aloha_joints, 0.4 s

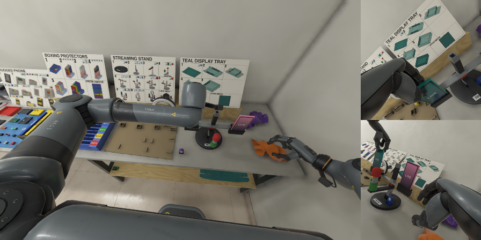R joints -32 51 24 112 117 -47 -48, 433 -402 186, 32 49 -81, 82 28 49, 37, tips 17 20 123, 26 73 124, 6 73 125, -13 40 66. L joints 67 42 -72 121 35 -91 89, 532 -17 288, 5 3 -100, -100 2 -5, 2, tips 17 -36 123, 24 -55 124, 6 -54 124, -13 -42 57. Torso joints 757. Head 6 50. Camera 127 8 708, 64 7 -77, 10 -99 0
[1.168, 0.729, -1.255, 2.108, 0.618, -1.585, 1.546, 0.02, 0.017, -0.036, 0.123, 0.024, -0.055, 0.124, 0.006, -0.054, 0.124, -0.013, -0.042, 0.057, -0.556, 0.885, 0.417, 1.950, 2.040, -0.828, -0.840, 0.38, 0.017, 0.020, 0.123, 0.026, 0.073, 0.124, 0.006, 0.073, 0.125, -0.013, 0.040, 0.066, 0.757, 0.102, 0.873]

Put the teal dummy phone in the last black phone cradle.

[1.162, 0.727, -1.268, 2.102, 0.604, -1.574, 1.552, 0.00, 0.020, -0.055, 0.116, 0.023, -0.045, 0.119, 0.006, -0.045, 0.119, -0.013, -0.043, 0.056, -0.554, 0.885, 0.416, 1.949, 2.040, -0.828, -0.841, 0.38, 0.016, 0.019, 0.123, 0.026, 0.073, 0.124, 0.006, 0.074, 0.125, -0.013, 0.040, 0.066, 0.757, 0.102, 0.873]
